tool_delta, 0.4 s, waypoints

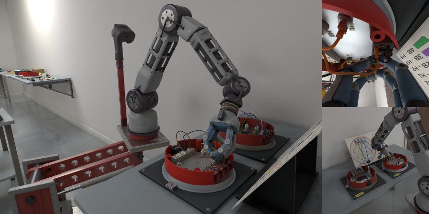R 165 332 610, -41 71 -57, 76 -8 -64, 0, tips 18 -7 145, 18 8 145, -18 8 146, -18 -7 146. Base. Camera 414, -1 27 96, 100 2 0

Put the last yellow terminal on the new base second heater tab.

R511499515500500500500t500538469i500450452m500449450r500552448 B500500500
